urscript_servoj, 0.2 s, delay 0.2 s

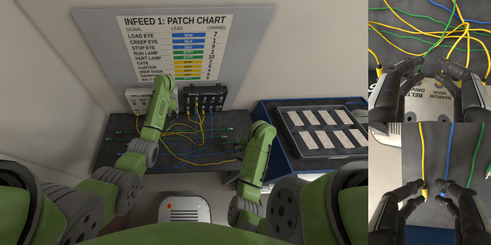R joints 22 -23 38 94 127 141 93, 371 -308 49, -1 3 -100, 98 20 0, 19, tips 19 -17 147, 18 18 147, -18 18 147, -18 -18 147. L joints -12 25 18 66 126 140 58, 583 86 110, 0 0 -100, -17 99 0, 20, tips 19 18 147, 18 -18 146, -18 -18 147, -18 18 147. Torso joints 821. Base. Head 0 57. Camera 103 -2 794, 54 0 -84, 0 -100 0
servoj([0.3808, -0.4033, 0.6634, 1.6336, 2.2123, 2.4602, 1.6161]) # right
rq_move(217) # right
set_thumb([0.019, -0.017, 0.147]) # right
set_index([0.018, 0.018, 0.147]) # right
set_middle([-0.018, 0.018, 0.147]) # right
set_ring([-0.018, -0.018, 0.147]) # right
servoj([-0.2164, 0.4340, 0.3161, 1.1581, 2.1989, 2.4449, 1.0122]) # left
rq_move(215) # left
set_thumb([0.019, 0.018, 0.147]) # left
set_index([0.018, -0.018, 0.146]) # left
set_middle([-0.018, -0.018, 0.147]) # left
set_ring([-0.018, 0.018, 0.147]) # left
set_torso([0.821])
set_base([0.000, 0.000, 0.0000])
set_head([0.0001, 1.0001])

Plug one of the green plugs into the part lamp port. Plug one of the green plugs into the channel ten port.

servoj([0.2862, -0.3071, 0.6215, 1.5810, 2.2167, 2.4579, 1.7514]) # right
rq_move(216) # right
set_thumb([0.019, -0.018, 0.147]) # right
set_index([0.018, 0.018, 0.146]) # right
set_middle([-0.018, 0.018, 0.146]) # right
set_ring([-0.018, -0.017, 0.147]) # right
servoj([-0.0541, 0.2722, 0.3876, 1.3066, 2.0889, 2.5825, 1.1615]) # left
set_ring([-0.018, 0.017, 0.147]) # left
